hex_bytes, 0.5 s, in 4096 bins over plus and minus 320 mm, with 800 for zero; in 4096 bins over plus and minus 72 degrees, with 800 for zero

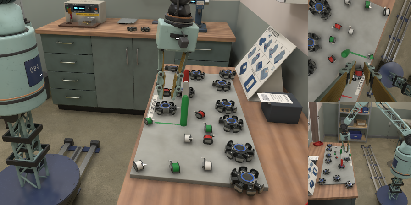R 52 405 853, -10 99 2, -99 -10 -8, 30. Base. Camera 1384, 1 46 89, 100 -1 0

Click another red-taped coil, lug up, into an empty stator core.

7F67DF9467FD7FC80BFFF800800800
